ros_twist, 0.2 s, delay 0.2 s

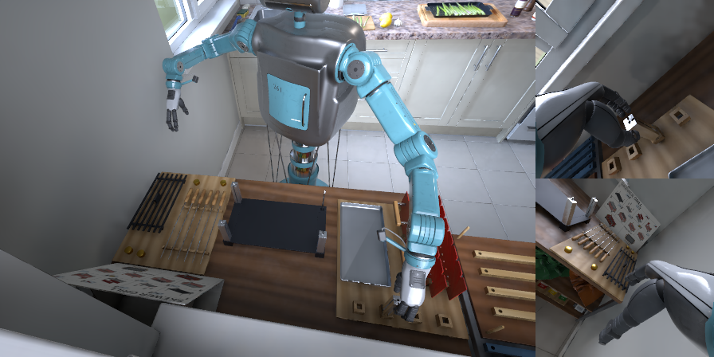R 386 -403 217, 0 0 -100, 90 43 0, 96, tips 15 -12 123, 21 106 124, 4 106 125. L 491 642 150, 0 0 -100, -86 -50 0, 37, tips 15 -21 124, 24 -73 126, 7 -73 125. Base. Camera 837 552 921, -46 -46 -76, -64 76 -8

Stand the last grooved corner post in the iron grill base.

right_twist: {linear: {x: 0.000, y: 0.000, z: 0.000}, angular: {x: 0.00, y: 0.00, z: 0.00}}
right_gripper: {position: 0.096}
right_thumb: {thumb_x: 0.000, thumb_y: 0.000, thumb_z: 0.000}
right_index: {index_x: 0.000, index_y: 0.000, index_z: 0.000}
right_middle: {middle_x: 0.000, middle_y: 0.000, middle_z: 0.000}
left_twist: {linear: {x: -0.001, y: 0.001, z: -0.018}, angular: {x: 0.00, y: 0.00, z: 0.00}}
left_gripper: {position: 0.024}
left_thumb: {thumb_x: 0.001, thumb_y: -0.010, thumb_z: 0.000}
left_index: {index_x: 0.000, index_y: 0.019, index_z: -0.005}
left_middle: {middle_x: 0.000, middle_y: 0.012, middle_z: 0.000}
cmd_vel: {linear: {x: 0.000, y: 0.000}, angular: {z: 0.00}}
